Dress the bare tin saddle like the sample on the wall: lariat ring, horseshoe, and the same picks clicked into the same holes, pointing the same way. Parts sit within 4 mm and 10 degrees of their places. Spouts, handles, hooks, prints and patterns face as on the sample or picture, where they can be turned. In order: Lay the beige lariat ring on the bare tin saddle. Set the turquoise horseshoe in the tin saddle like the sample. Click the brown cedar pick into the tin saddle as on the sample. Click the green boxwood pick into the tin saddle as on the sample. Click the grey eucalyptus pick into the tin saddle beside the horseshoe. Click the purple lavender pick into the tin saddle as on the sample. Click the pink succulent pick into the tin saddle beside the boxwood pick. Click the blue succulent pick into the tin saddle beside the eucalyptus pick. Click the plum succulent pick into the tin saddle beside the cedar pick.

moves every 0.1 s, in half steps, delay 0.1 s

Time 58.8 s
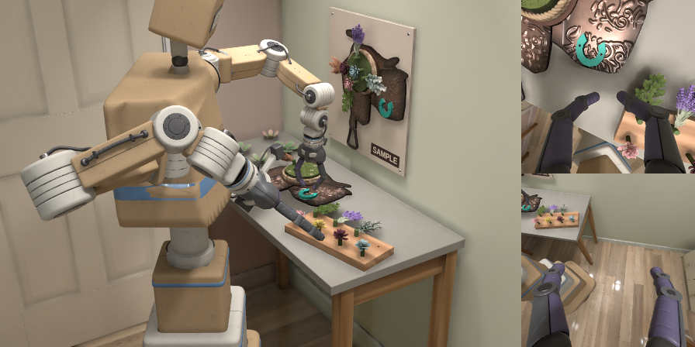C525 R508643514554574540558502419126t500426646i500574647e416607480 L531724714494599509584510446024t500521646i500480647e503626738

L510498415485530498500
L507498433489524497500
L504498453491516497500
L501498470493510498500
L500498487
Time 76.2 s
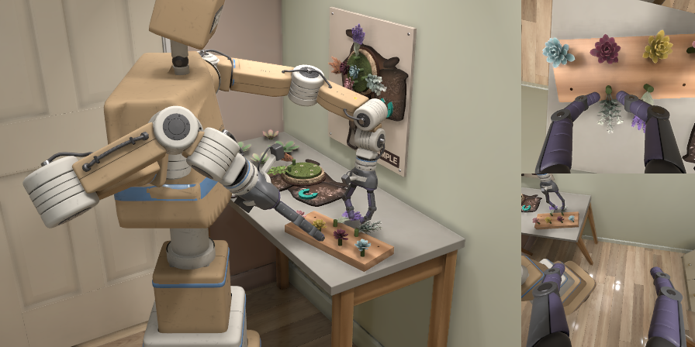C525 R508643514554574540558502419126t500426646i500574647e417609480 L561724661487598489433499574023t500520646i500480646e526633688

L497536505
L495542506499502498500
L497534503
L497530503
L498522501
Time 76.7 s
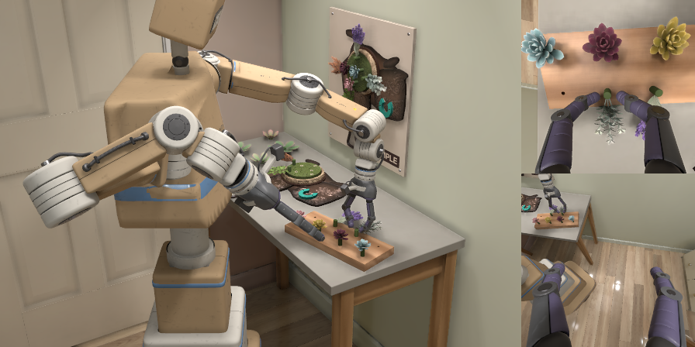C525 R508643514554574540558502418126t500426646i500574647e417609480 L561733662487599489434500575023t500520646i500480646e525638685

L499512503
hold
hold
Lt500496500i500505500
L494496502
Lt500496500
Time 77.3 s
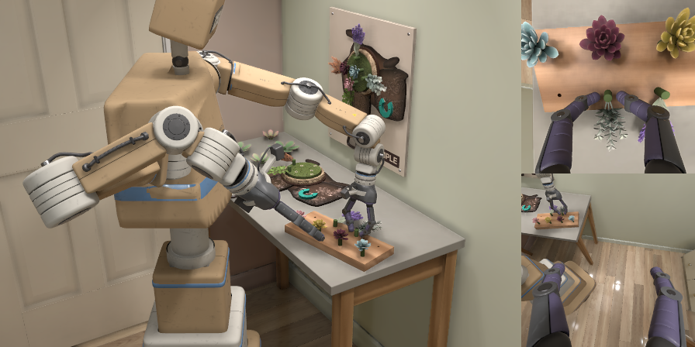C525 R508643514554574540558502419126t500426646i500574647e417609480 L562735662487599489434500575022t500520646i500481646e524640681

Lt500496500i500505500
Lt500496500i500505500
Lt500496500
Lt500498500i500501500
Lt500497498i500507497
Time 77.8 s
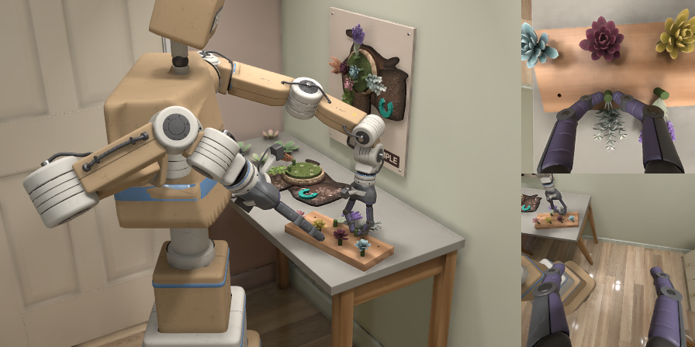C525 R508643514554574540558502419126t500426646i500574647e417609480 L561735662487599489434500575010t500514646i500487647e524640682

Lt500492496i500513494
Lt500489495i500518491
Li500517493
hold
hold
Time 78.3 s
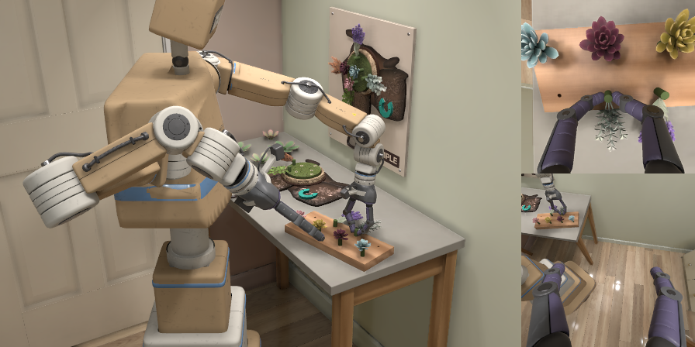C525 R508643514554574540558502419126t500426646i500574647e417609480 L561735661487599489434500575007t500512645i500489646e524640682

hold
L497478503i500515493
L497456503
L495436512500504500500
L491428526499512498500
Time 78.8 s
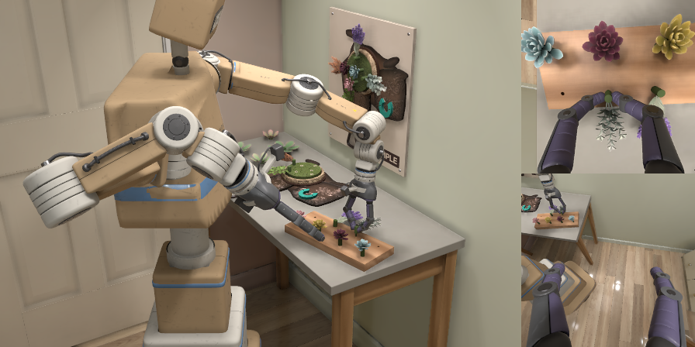C525 R508643514554574540558502419126t500426646i500574647e417609480 L562731661487599489434500575006t500512645i500489646e525638685

L486436550499522496500e500444575
L478454572499532496500e493448580
L473474582499538496500
L475486583499540496500
L477494582499540496500
